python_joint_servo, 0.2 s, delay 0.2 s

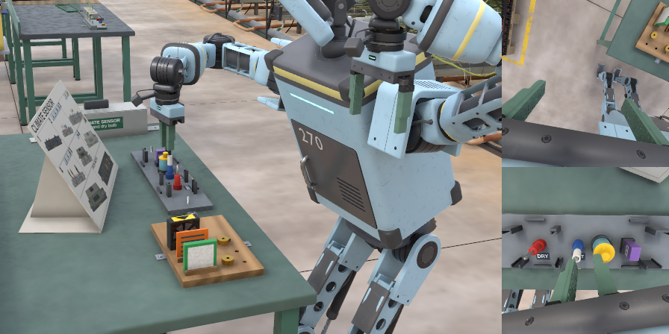R joints 125 90 -101 131 -90 91 -143, 336 -407 110, 0 0 -100, 8 -100 0, 24. L joints 30 118 35 116 -44 110 -138, 281 367 403, 0 0 -100, 0 -100 0, 110. Torso joints 438. Base. Camera 1077 1249 754, -49 -79 -36, -86 51 4
right.servo_j([2.189, 1.569, -1.771, 2.283, -1.563, 1.585, -2.503])
right.gripper.move(0.024)
left.servo_j([0.521, 2.056, 0.612, 2.020, -0.767, 1.923, -2.416])
left.gripper.move(0.110)
torso.move(0.438)
base.move(0.000, 0.000, 0.000)

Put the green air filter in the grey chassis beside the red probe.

right.servo_j([2.257, 1.274, -1.835, 2.304, -1.510, 1.517, -2.159])
left.servo_j([0.523, 2.057, 0.614, 2.018, -0.765, 1.925, -2.417])
torso.move(0.437)
